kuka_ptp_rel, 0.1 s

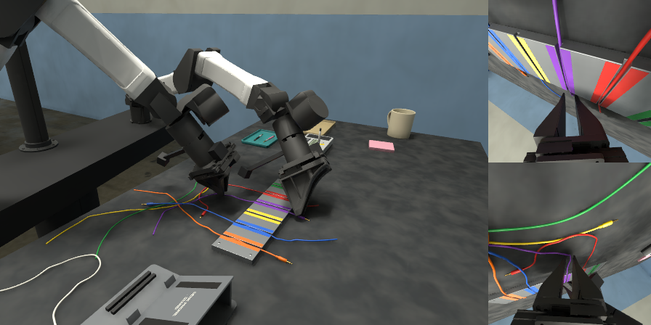R joints 36 37 100 8 97 50, 465 14 16, 54 24 -81, 17 91 38, 12. L joints 22 75 34 27 73 28, 646 -13 17, 51 -53 -68, 17 84 -52, 17. Camera 699 -571 361, -27 88 -40, 95 31 2

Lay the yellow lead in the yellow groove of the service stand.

R: PTP_REL {A1 0.02, A2 -0.71, A3 0.00, A4 1.56, A5 -0.17, A6 -0.54}
L: PTP_REL {A1 -0.08, A2 -1.20, A3 1.55, A4 0.20, A5 0.41, A6 0.28}
